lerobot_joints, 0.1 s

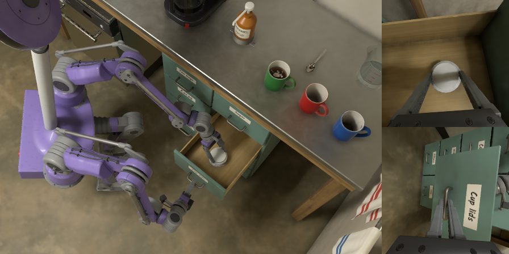R joints 30 55 159 70 86 -4, 432 -242 58, 43 77 -47, 34 34 88, 10. L joints -21 47 130 8 53 150, 561 -113 48, 31 -32 -90, -72 -70 0, 70. Torso joints 32. Camera 370 -714 1827, 4 39 -92, 100 -8 1
{"right_j1.pos": 30.4, "right_j2.pos": 54.5, "right_j3.pos": 159.0, "right_j4.pos": 69.5, "right_j5.pos": 86.1, "right_j6.pos": -4.3, "right_grip.pos": 12, "left_j1.pos": -21.0, "left_j2.pos": 47.2, "left_j3.pos": 129.8, "left_j4.pos": 8.1, "left_j5.pos": 53.3, "left_j6.pos": 150.2, "left_grip.pos": 87, "t1.pos": 31.7}

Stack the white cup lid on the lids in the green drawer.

{"right_j1.pos": 30.4, "right_j2.pos": 54.6, "right_j3.pos": 159.0, "right_j4.pos": 69.3, "right_j5.pos": 86.2, "right_j6.pos": -4.0, "right_grip.pos": 0, "left_j1.pos": -21.0, "left_j2.pos": 47.4, "left_j3.pos": 129.7, "left_j4.pos": 8.0, "left_j5.pos": 53.4, "left_j6.pos": 150.2, "left_grip.pos": 100, "t1.pos": 31.6}
